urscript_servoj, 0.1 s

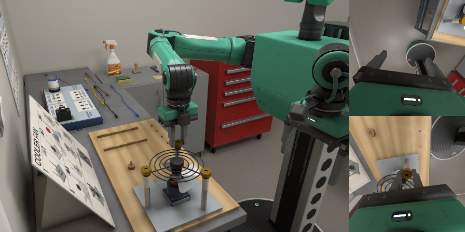R joints 98 17 -94 94 -83 87 -14, 564 11 159, 0 0 -100, -100 -2 0, 29. L joints 112 73 -90 123 107 -104 52, 436 356 264, 0 0 -100, 0 -100 0, 110. Torso joints 619. Base. Camera 903 650 605, -41 -80 -44, -89 45 1
servoj([1.7116, 0.2937, -1.6453, 1.6399, -1.4419, 1.5243, -0.2530]) # right
rq_move(189) # right
servoj([1.9517, 1.2707, -1.5692, 2.1459, 1.8701, -1.8107, 0.9111]) # left
rq_move(0) # left
set_torso([0.619])
set_base([0.000, 0.000, 0.0000])

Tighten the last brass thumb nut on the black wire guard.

servoj([1.7331, 0.2963, -1.6714, 1.6483, -1.4243, 1.4956, 0.2366]) # right
rq_move(255) # right
servoj([1.9514, 1.2717, -1.5693, 2.1472, 1.8698, -1.8103, 0.9112]) # left
set_base([0.000, 0.000, -0.0001])
